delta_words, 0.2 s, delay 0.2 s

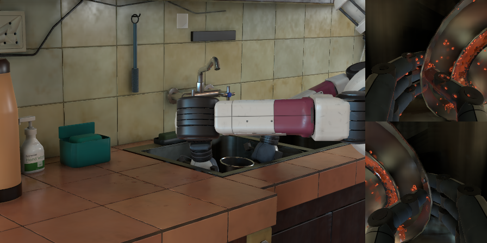R 246 553 1862, -20 98 -10, 70 21 68, 0, tips 0 -7 144, 23 4 146, 0 9 146, -23 6 146. L 75 552 1699, 11 98 19, 72 -21 67, 0, tips 0 7 144, 23 -4 147, 0 -9 147, -23 -4 147. Camera 590, 0 18 98, 100 -1 0

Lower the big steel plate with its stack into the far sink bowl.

R left 1 down 2 near 3 tipaway 1 tipleft 1t500507497i500493496m500486493r500496498 L down 2 away 1 tipaway 1 tipleft 1t500489494i500509496m500513494r500507497
